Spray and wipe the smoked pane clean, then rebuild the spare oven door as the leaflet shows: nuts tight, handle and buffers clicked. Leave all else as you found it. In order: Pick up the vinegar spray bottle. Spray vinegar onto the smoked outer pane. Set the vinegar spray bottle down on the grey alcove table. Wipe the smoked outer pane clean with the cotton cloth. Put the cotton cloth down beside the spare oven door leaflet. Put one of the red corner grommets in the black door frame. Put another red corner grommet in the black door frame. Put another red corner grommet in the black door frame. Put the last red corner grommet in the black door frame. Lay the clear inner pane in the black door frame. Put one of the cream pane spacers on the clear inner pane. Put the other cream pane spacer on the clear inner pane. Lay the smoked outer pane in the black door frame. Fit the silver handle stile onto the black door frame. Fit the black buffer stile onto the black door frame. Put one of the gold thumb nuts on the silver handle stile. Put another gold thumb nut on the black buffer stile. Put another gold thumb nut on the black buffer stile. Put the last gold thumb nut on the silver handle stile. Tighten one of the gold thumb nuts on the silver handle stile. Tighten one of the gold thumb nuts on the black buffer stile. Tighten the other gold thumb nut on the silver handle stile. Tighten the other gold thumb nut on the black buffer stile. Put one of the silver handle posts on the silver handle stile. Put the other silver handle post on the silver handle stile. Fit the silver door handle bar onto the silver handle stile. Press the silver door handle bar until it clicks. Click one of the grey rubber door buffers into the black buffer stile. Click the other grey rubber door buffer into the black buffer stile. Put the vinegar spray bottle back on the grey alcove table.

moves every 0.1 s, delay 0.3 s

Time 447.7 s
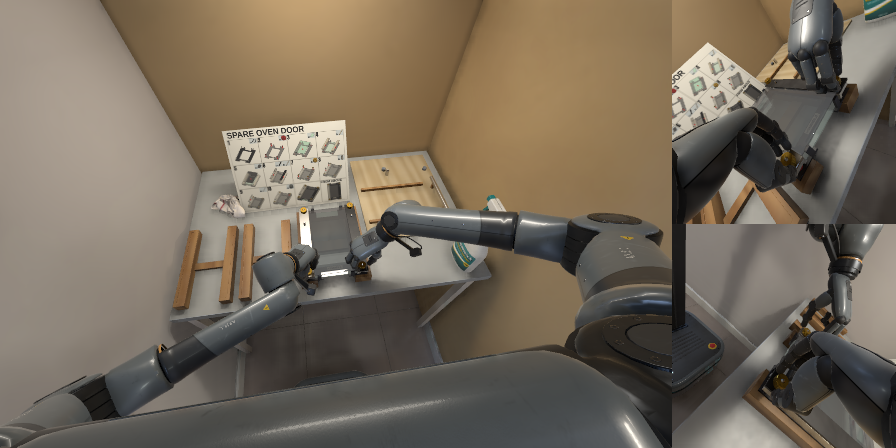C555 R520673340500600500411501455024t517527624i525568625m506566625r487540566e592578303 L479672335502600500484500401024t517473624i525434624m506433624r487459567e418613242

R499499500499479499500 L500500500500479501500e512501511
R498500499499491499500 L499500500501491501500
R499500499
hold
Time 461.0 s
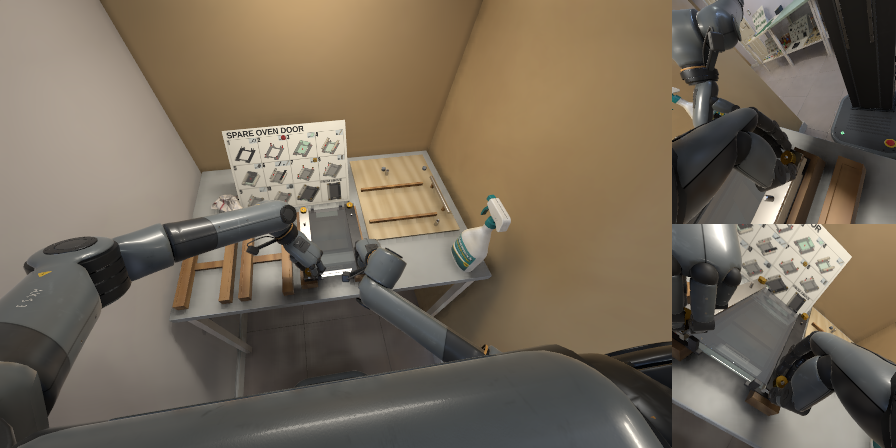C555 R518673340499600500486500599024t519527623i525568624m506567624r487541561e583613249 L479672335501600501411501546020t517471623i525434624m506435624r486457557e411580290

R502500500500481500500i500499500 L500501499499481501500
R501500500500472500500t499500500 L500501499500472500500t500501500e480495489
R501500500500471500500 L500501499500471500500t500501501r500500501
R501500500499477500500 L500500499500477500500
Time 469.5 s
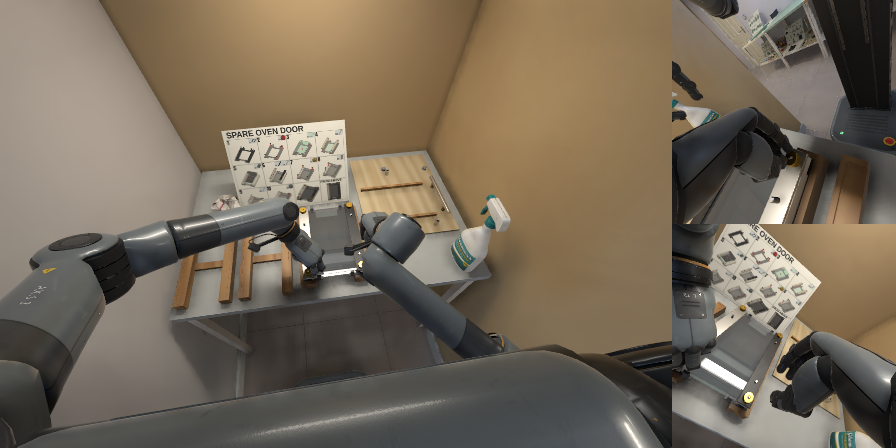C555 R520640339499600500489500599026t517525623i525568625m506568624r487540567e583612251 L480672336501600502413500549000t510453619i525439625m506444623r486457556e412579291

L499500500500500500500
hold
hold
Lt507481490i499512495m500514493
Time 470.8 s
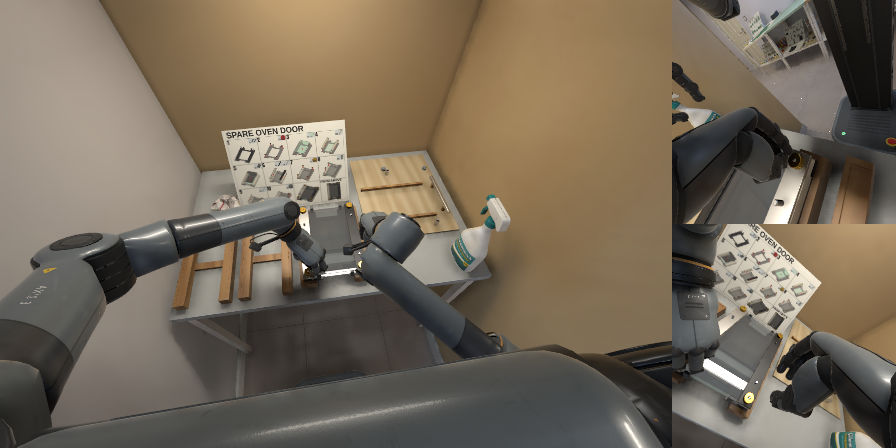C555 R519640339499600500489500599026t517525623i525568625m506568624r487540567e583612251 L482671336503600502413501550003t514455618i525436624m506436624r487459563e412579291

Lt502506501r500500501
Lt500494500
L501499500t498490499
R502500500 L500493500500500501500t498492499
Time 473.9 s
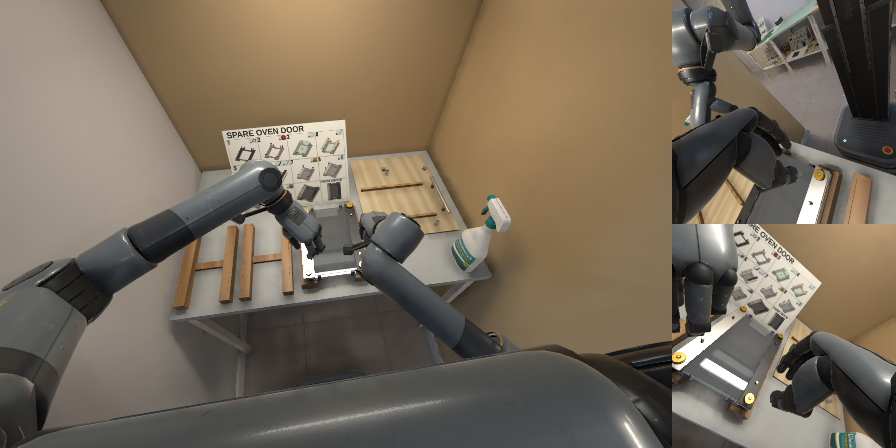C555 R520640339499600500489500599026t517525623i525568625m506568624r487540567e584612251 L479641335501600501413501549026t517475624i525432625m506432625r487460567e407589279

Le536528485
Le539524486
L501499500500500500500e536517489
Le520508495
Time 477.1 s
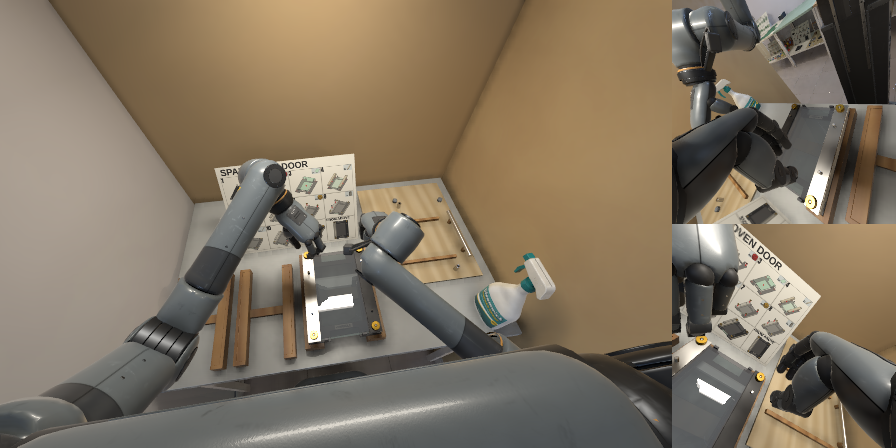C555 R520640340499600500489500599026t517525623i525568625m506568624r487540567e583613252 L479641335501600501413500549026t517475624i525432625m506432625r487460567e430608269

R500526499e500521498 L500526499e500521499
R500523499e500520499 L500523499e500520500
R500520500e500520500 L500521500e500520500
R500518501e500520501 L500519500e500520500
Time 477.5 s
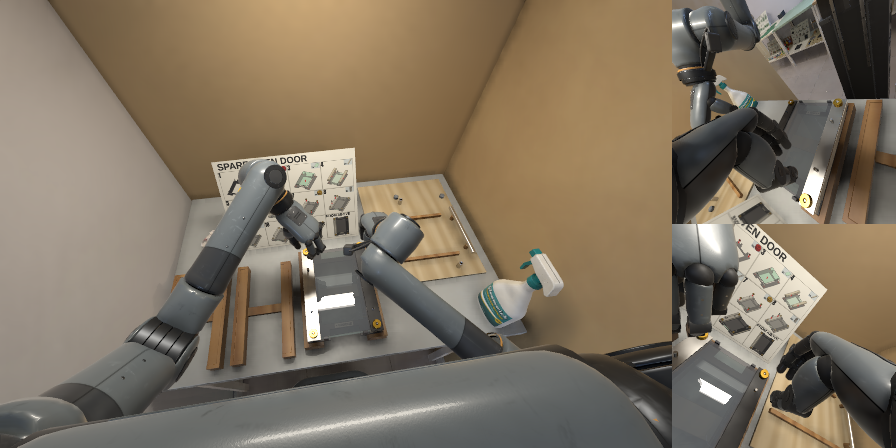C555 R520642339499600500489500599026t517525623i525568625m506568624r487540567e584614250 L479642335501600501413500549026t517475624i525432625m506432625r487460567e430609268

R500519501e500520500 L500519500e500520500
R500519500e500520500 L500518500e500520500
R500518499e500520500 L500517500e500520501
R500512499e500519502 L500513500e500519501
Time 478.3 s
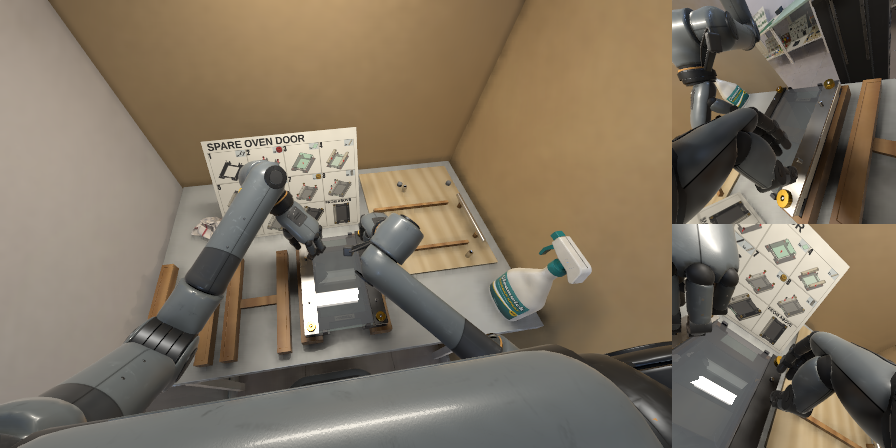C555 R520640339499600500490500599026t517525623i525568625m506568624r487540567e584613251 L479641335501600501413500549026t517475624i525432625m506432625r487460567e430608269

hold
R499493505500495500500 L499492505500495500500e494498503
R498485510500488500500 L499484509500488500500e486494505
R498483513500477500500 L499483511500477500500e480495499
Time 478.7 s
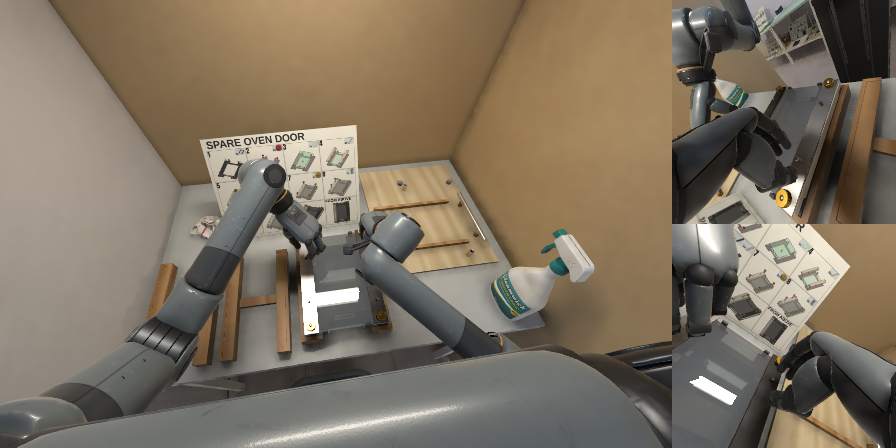C555 R520640340499600500489500599026t517525623i525568625m506568624r487540567e584612251 L479641335501600501413500549026t517475624i525432625m506432625r487460567e430608269

R499486513500467500500 L499486511500467500500e487503487
R499492510500460500500 L499492508500460499500
R500497508500456501500 L500498506500456499500
R500499507500455501500 L500500505500455500500
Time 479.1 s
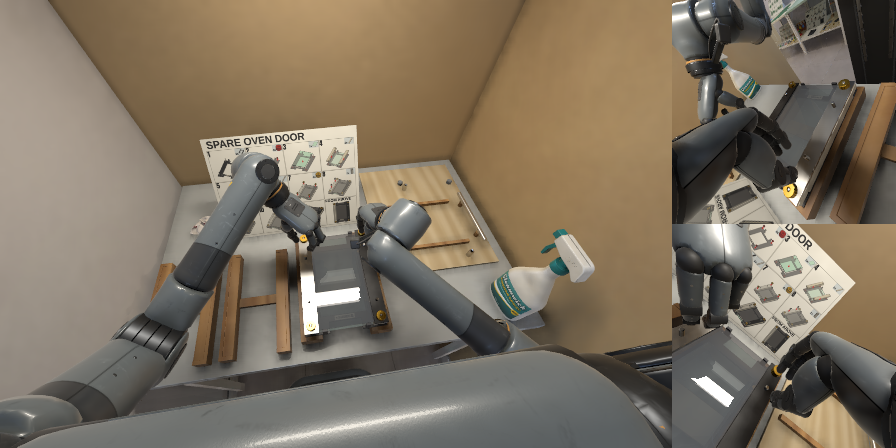C555 R519635344500600500464500593026t517525623i525568625m506568624r487540567e591608260 L479635339500600501403500525026t517475624i525432625m506432625r487460567e424607267

R500499508500455501500e515474535 L500500505500455500500e517516467
R500499508499454500500e504478537 L499501506501454500500e512512472
R499499507499454500500e495481539 L499501506500454500500e507508477
R499500507499454501500e488484539 L499500505500454500500e506505485
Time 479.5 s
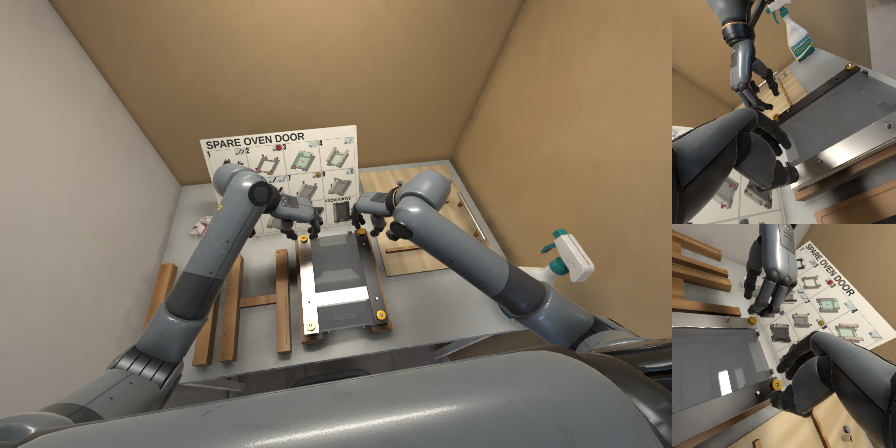C555 R518634347500600500414500552026t517525623i525568625m506568624r487540567e601596274 L478633342500600500408500460026t517475624i525432625m506432625r487460567e428613254

R499500507499454501500e480487540 L499500505500454501500e505503493
R499500507499454500500 L500501506500455501500e503500502
R499500507500455500500 L500501506501455501500e503498511
R498500507500456500500 L499501506500455501500e503496519
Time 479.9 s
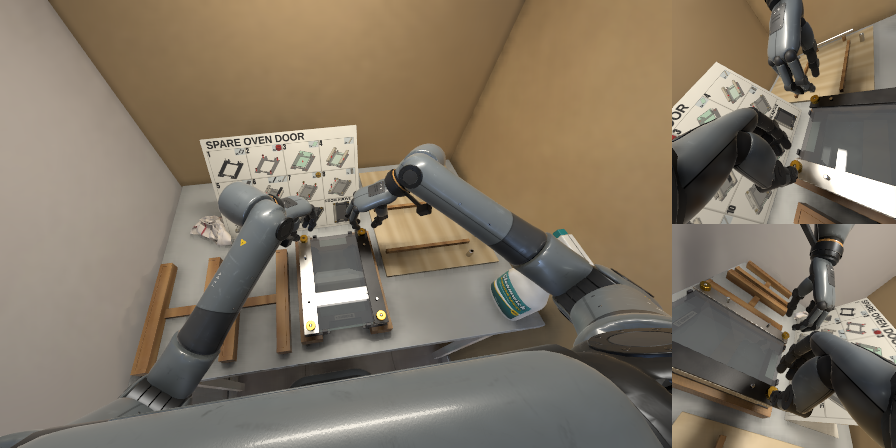C555 R518633350500600500401500485026t517525623i525568625m506568624r487540567e596589291 L478633345501600500456500410026t517475624i525432625m506432625r487460567e431616248

R498500506499458500500 L499500505500458501500e502493526
R499499504499468499500 L499500504500468501500e502492524
R499500502500479499500e485490515 L499500503500478501500e502494518
R500500501500489500500 L500500501500489500500
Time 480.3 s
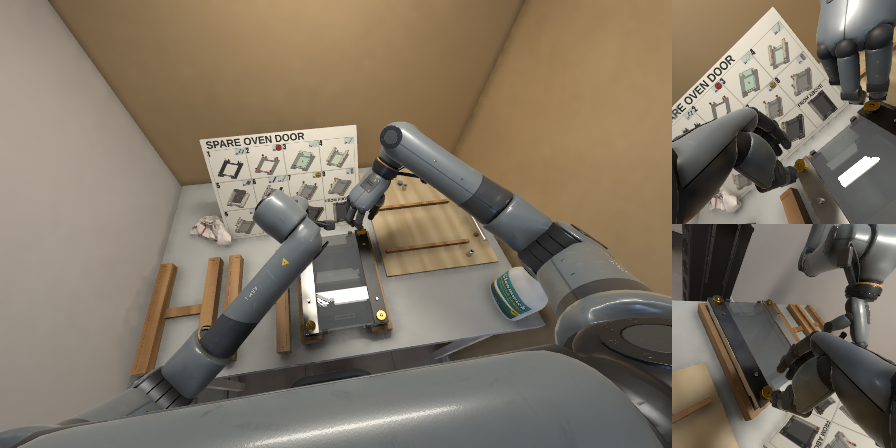C555 R518633353500600500433500426026t517525623i525568625m506568624r487540567e583583305 L477633347501600500522500402026t517475624i525432625m506432625r487460567e432614255

L500500499500497500500
hold
hold
hold
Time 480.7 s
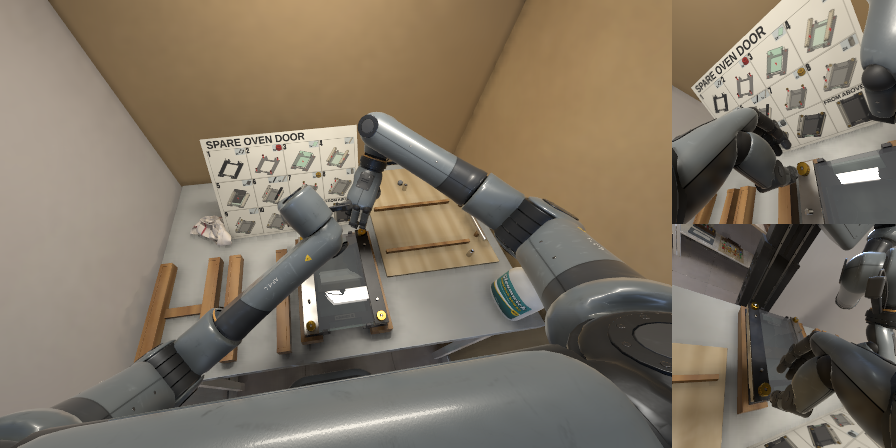C555 R518633354500600499456499410026t517525623i525568625m506568624r487540567e579580309 L477633348500600500548500412026t517475624i525432625m506432625r487460567e433612260

hold
hold
hold
R501500500
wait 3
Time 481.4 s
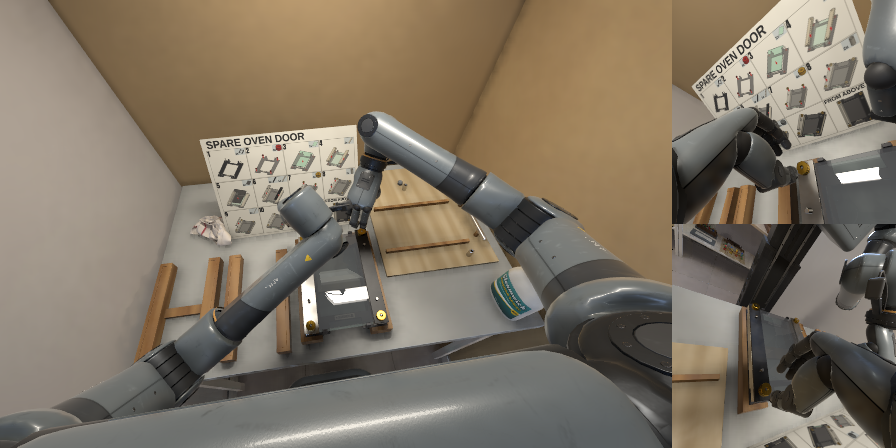C555 R518633354500600499455500411026t517525623i525568625m506568624r487540567e579581309 L477633348500600500548500412026t517475624i525432625m506432625r487460567e433612260

R500512498501499499500 L500512500
R499524497 L500524500
R498527497 L499527499
R498523498 L499523500
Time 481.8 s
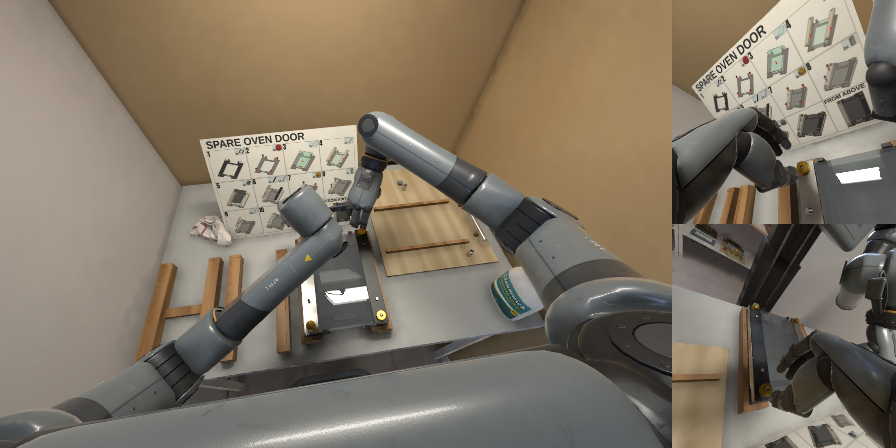C555 R518635354501600500456500410026t517525623i525568625m506568624r487540567e579581309 L477635348500600500548500412026t517475624i525432625m506432625r487460567e433613259

R499518499 L500518500e496500497
R500513499 L500513499
R500507499 L500507500
hold
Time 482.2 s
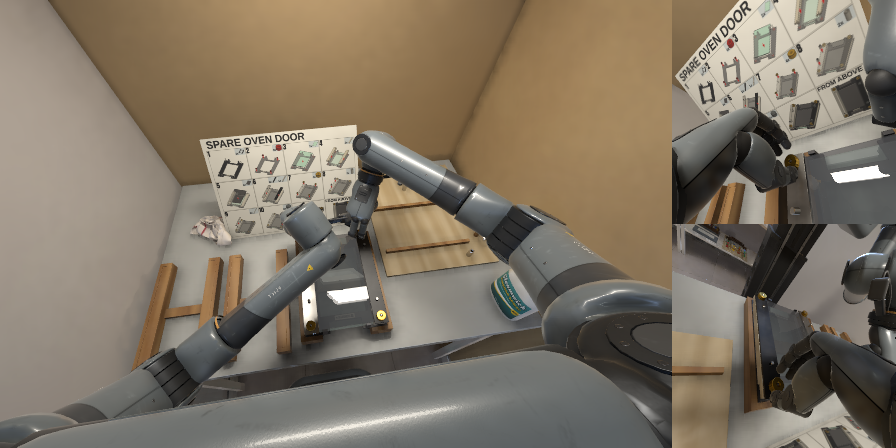C555 R517646353501600500456500410026t517525623i525568625m506568624r487540567e577584308 L477646348500600500548500412026t517475624i525432625m506432625r487460567e432613257

hold
hold
hold
Rt500502500i500497500m500498500 Lt500497500i500502500m500503500
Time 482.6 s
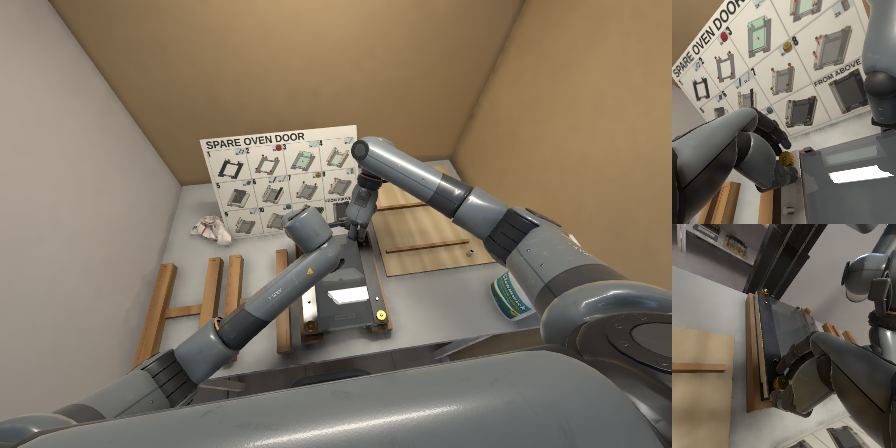C555 R517648353501600500456501410026t517525623i525568625m506568624r487540567e576585308 L477647348500600500548500412026t517475624i525432625m506432625r487460567e432613257

Rt500504500i500495500m500495500 Lt500495500i500505500m500505500
Lm500505500
Rt500504500i500495500m500495500 Lt500495500i500505500m500505500
Rt500503500i500495500m500495500 Lt500501500i500505500m500505500
Rt500499500i500495500m500495500 Li500505500m500506500
R500500500500502500500t501500500i500499500m500499500 L500500500500502500500t500496499i500501500m500502499
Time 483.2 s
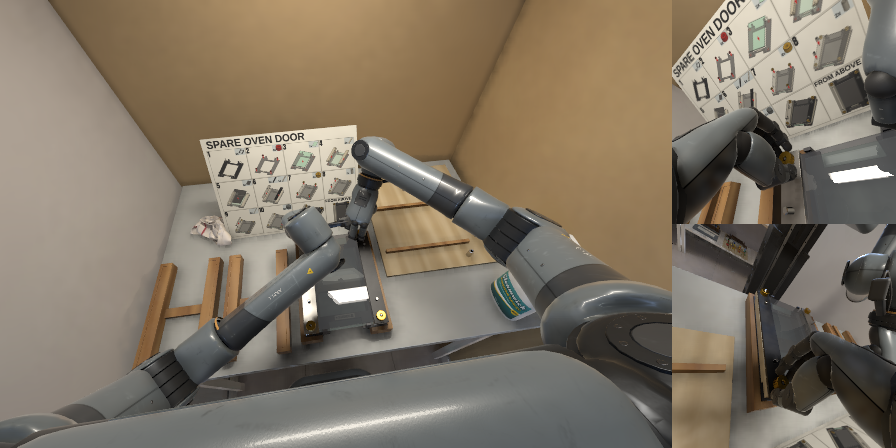C555 R517648353501600500456501410018t517529623i525563625m506563624r487540567e576585308 L477647348500600500548500412017t517471624i525437625m506437625r487460567e432613257

R501500501500511501500t501508498i500496498m500498498r500500499 L500500499501511500500t501487496i500504498m500504497r500500498
R501500501499523501500t501516496i499493497m500495497r500500497 L500500498501523500500t502479494i500507497m500506496r500500497
R500500501500538501500t501519494i499490496m500491496 L499499499500538500500t502479493i499509497m500508496
R500500500500549500500r500500497 L498499499500549500500m500509496r500500497e450482501
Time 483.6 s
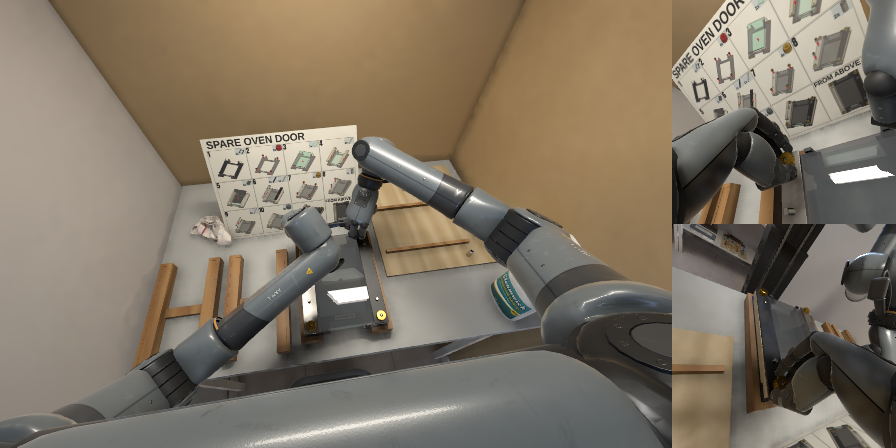C555 R517648353500600500450500414016t517529623i525562625m506561625r487540567e578586306 L477647348500600501541501409015t517470624i525439625m506439625r487460566e430613256

R500500500500553500500i499489496m500490496r500500497e536511464 L498499500500554500500i499510497r500500497
R500500500500554500500i499490497r500500497 L498499500500554499500t501482494r500500497
R501500500501553500500t503517495r500500497 L499499500500553499500r500500497
R501500500501552500500r500500497 L499499501500552500500
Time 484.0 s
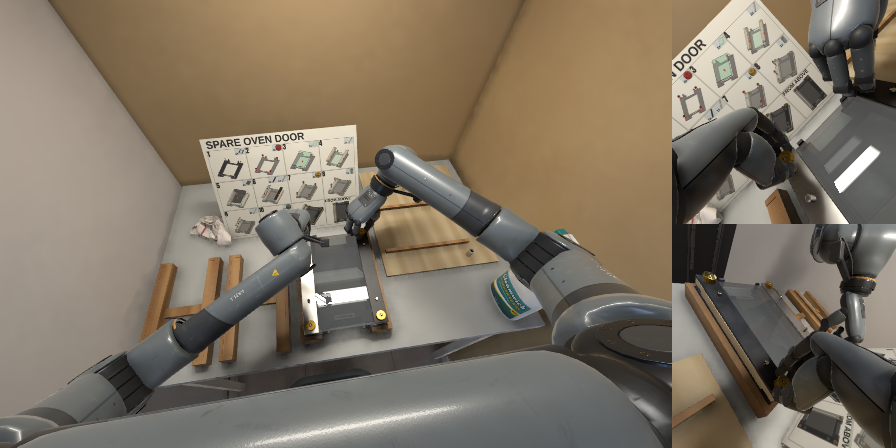C555 R517648353500600499407500464013t516532623i525561624m506561624r487540563e590590295 L477647348500600501475501403013t517468623i525438625m506439624r487460562e410606257

R500500500501552501500e504522458 L498500501499552500500r500499497
R500501500501551501500i499489496r500501497 L498500501499551500500e497465538
R500501500501552500500 L498500501499552500500
R500500500501554499500 L498500501499554499500r500499499
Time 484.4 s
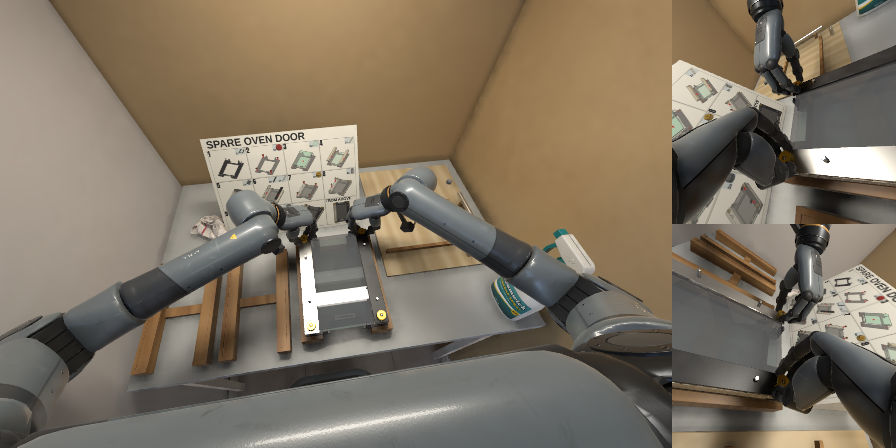C555 R517647353500600499409500542013t517532623i525561625m506561624r487540559e598597277 L477647348500600501413500450013t517468623i525438625m506439624r487460559e397588270

R500500500501555499500r500501499 L499500502499555499500
R500500500500554499500 L499499502499554500500
R500500500500546499500 L500499501499546500500i499511496r500499499
R500500500501534498500 L500499501500534500500
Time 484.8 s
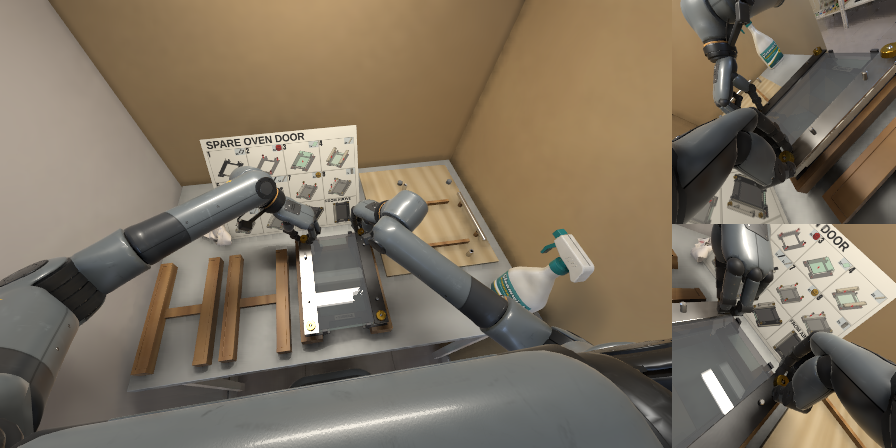C555 R517647353498600500467500594013t517532623i525561625m506561624r487542557e583611262 L477647348501600501404501527013t517468623i525438625m506439624r487458557e406581286

R500500499501519498500 L500499501500520501500
R500500499500507499500
hold
L500499500500500500500
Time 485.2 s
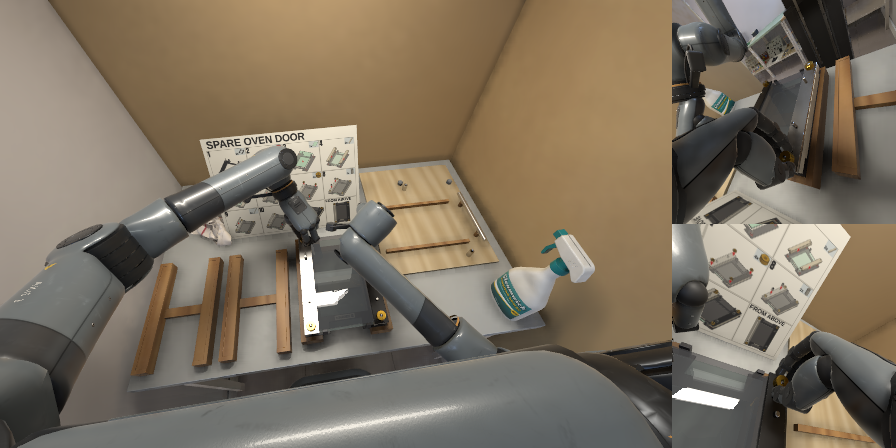C555 R517647353499600501519499598013t517531623i525561624m506560624r487542557e568617258 L477647348501600500430501572013t517468623i525438625m506439624r486457556e419578295

Rt501515495i499491497m500493497r500501500 Lt501485496i499509497m500508497
Rt500506498i500496499m500497499 Lt500494499i500504499m500503499
Rt500499500i500501500m500501500r500499500 Lt500501500i500499500m500499500
Rt500499500i500501500m500501500r500499500 Li500499500
Rt500498500i500502500m500502500 Lt500502500i500498500m500498500
Rt500498500i500502500m500502500 Lt500502500i500498500m500498500
Rt500497500i500502500m500503500 Lt500502500i500498500m500498500
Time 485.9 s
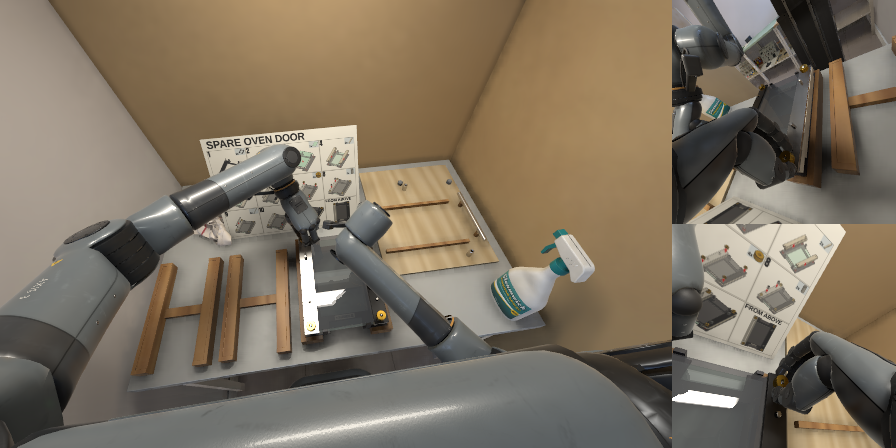C555 R517647353500600501520500598016t517529623i525563625m506562625r487542557e567617259 L477647348501600500431501573017t517470623i525436625m506437625r486457556e419577295

Rt500499500i500502500
Lm500498500r500501503
Rm500502500r500499504 Lt500501500r500502506
R500500500500499500500r500498506 L500500500500499500500r500503507
R500500500500491500500r500499508 L500500500500491500500t500501500r500501506
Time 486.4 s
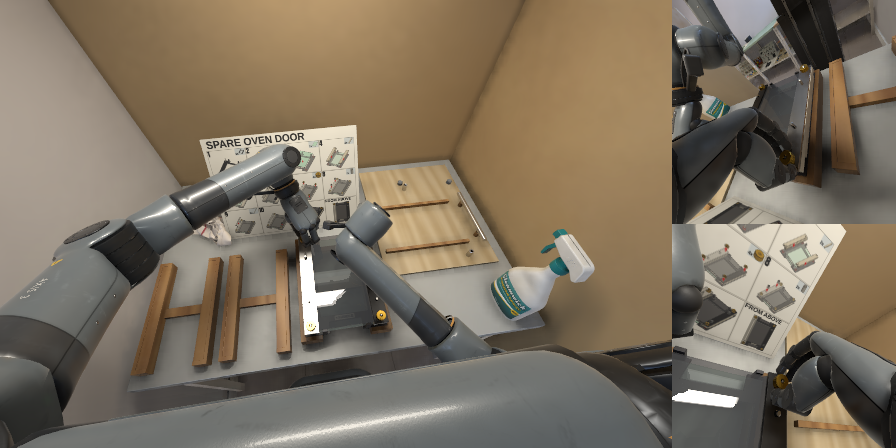C555 R517647353500600500520500598021t517527623i525566625m506565625r487542557e567617259 L477647348501600500431501573021t517472623i525434625m506435625r486458557e419577295

R500500500500480500500 L499500500500479500500r500500504
R500500500500465500500r500500504 L499500499500465500500r500500503
R500500500500453500500t499499500 L500500499500453500500e460507470
R501500500500447501500 L500500499500447500500r500500501
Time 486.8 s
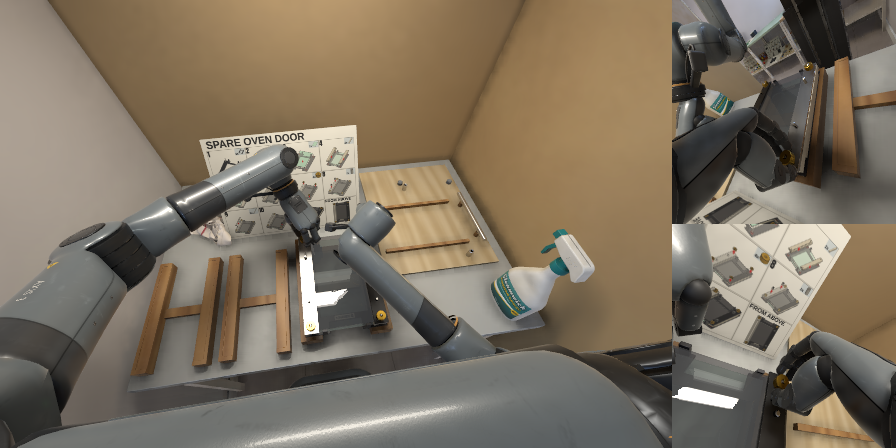C555 R517647353500600500505500600022t517528623i525566625m506566625r487540564e571616258 L477647348501600500421500561022t517472623i525434625m506434625r487460565e415579293

R502500500499446501500 L500500499501446500500
R502500500499447501500 L501501499501447500500
R502500500499449501500 L501500499501450499500e487519465
R502500501500450501500 L501499500501451499500
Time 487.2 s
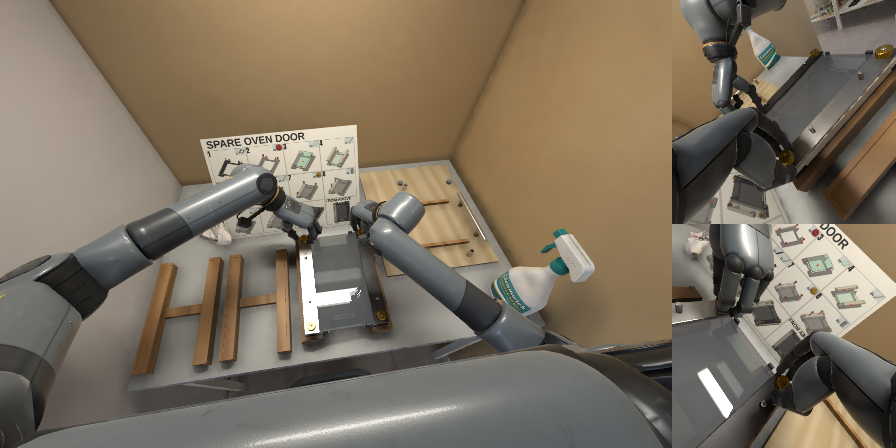C555 R517647353500600500435500576023t517527623i525567625m506566625r487540566e591605268 L476647348499600500401499490023t517472623i525433625m506434625r487460567e400582279

R501500501500450501500e497477540 L502500500501449499500
R501499502499448500500 L502500500501448500500
R500499501499446500500 L501500500501447501500
R499499501499446501500 L501500501501446501500
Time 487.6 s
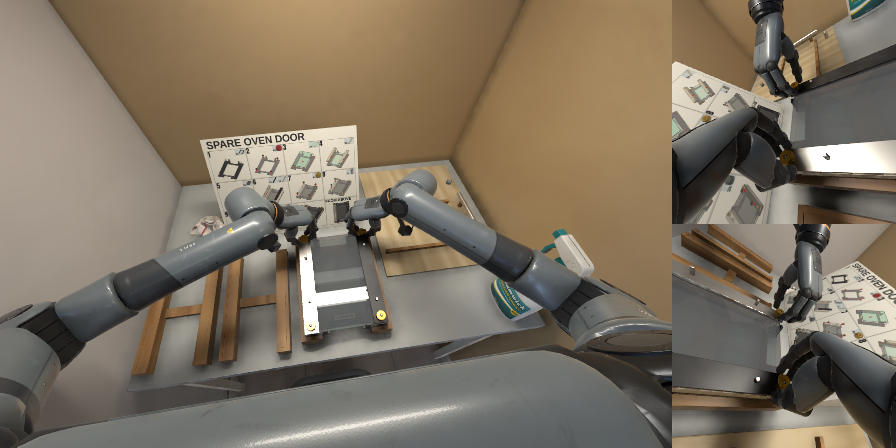C555 R517648353500600501400500509023t517527623i525566625m506566624r487540566e598592285 L477647348501600499436500424022t517472623i525434625m506434625r487460567e399593265

R500499501498446500500 L501500501501445501500
R501500501499451499500 L501500500501451501500
R500499501499462500500 L501500500501462502500
R499499500499476499500 L501500500500476502500
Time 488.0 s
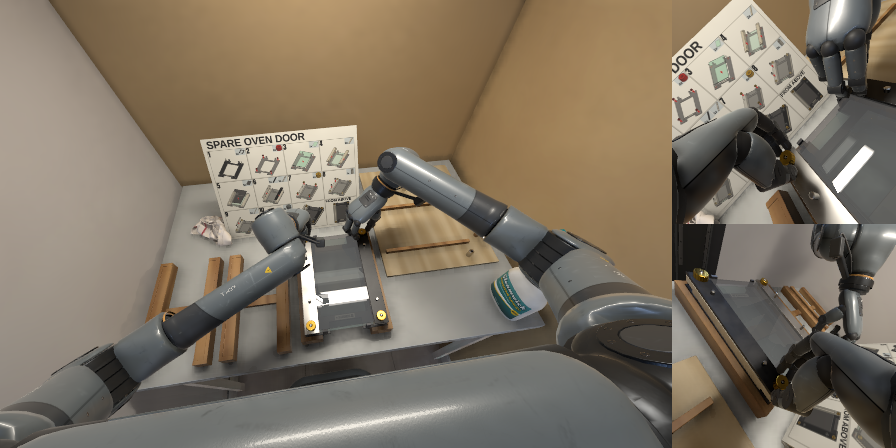C555 R518648353500600500425500434023t517527623i525567625m506566624r487540566e585586302 L477647348502600500511500401022t517472623i525434625m506434625r487460567e417609257

R499499500500490499500 L501499499500490501500
L500500499
hold
R500500499
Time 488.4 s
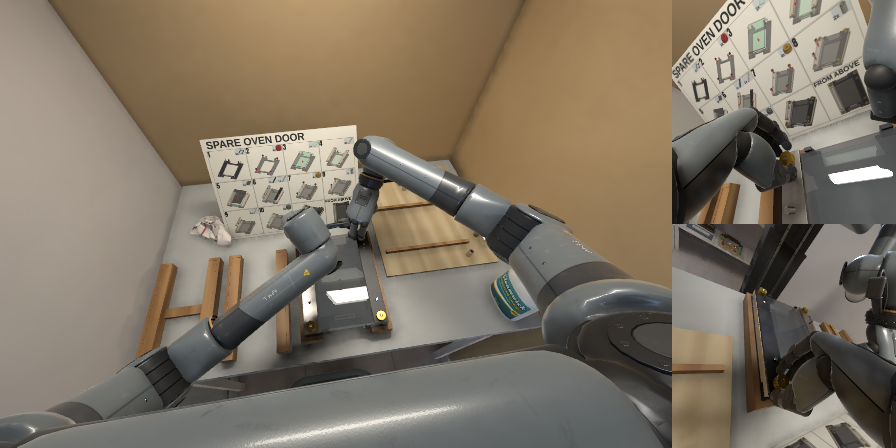C555 R517648353500600499456499410023t517527623i525566625m506566624r487540566e576583308 L477647348501600501548500412022t517472623i525434625m506434625r487460567e429612257

hold
hold
Rt500504500i499495500m500495500 Lt500496501i499506500m500505500
hold
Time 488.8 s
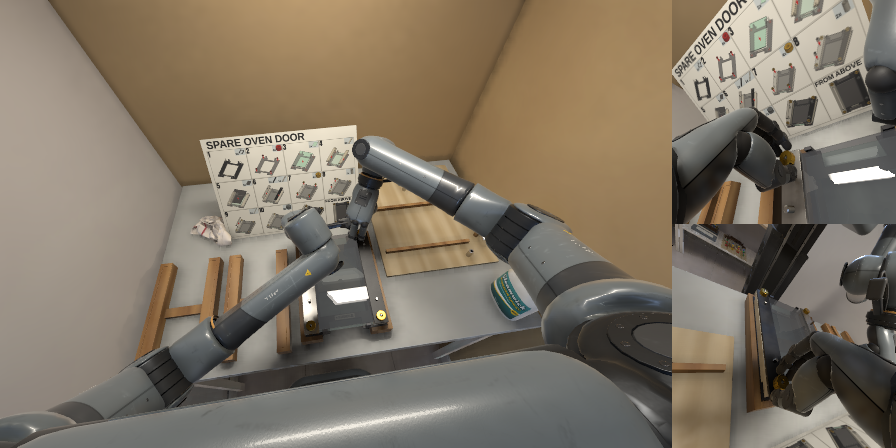C555 R517648353500600499456499410023t517527623i525566625m506566624r487540566e577583308 L477647348500600501548500412022t517472623i525434625m506434625r487460567e429613258

Rt500504500i499494500m500495500 Lt500495500i499506500m500506500
Rt500499500i500498500m500499500 Lt500499499i500501499m500506499
Rt501506498i500496498m500497498 Lt501493498i500505498m500502499
Rt502514496i499492497m500494497r500500497 L500500500t501486496i499509497m500505497r500500498
Rt502519494i499490496m500492496 Lt502480494i499511497m500507496r500500497
